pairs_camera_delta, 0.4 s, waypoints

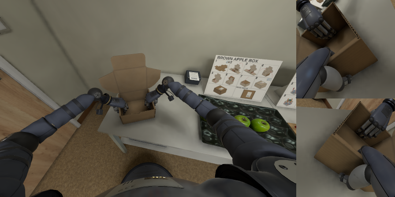R 23 57 719, 0 62 78, -96 21 -16, 5, tips 17 37 123, 21 57 124, 4 58 124, -12 57 121, -28 58 109. L -180 95 686, -2 63 77, -97 17 -16, 6, tips 15 -36 123, 21 -57 124, 5 -59 124, -12 -63 121, -28 -59 109. Camera 609, 0 -65 -76

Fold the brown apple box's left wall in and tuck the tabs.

R: position x=+3 y=+16 z=+18 rotation rx=-1.8 ry=+0.0 rz=-0.2 grip=-5 thumb thumb_x=+0 thumb_y=+12 thumb_z=-4 index index_x=+0 index_y=-4 index_z=-1 middle middle_x=+0 middle_y=-1 middle_z=+0 ring ring_x=+0 ring_y=+0 ring_z=+0 little little_x=+0 little_y=+0 little_z=+0 | L: position x=-1 y=+7 z=+9 rotation rx=-1.1 ry=+0.7 rz=-0.8 grip=-6 thumb thumb_x=+2 thumb_y=-13 thumb_z=-4 index index_x=+0 index_y=+5 index_z=-1 middle middle_x=+0 middle_y=+2 middle_z=+0 ring ring_x=+0 ring_y=+0 ring_z=+0 little little_x=+0 little_y=+1 little_z=+0
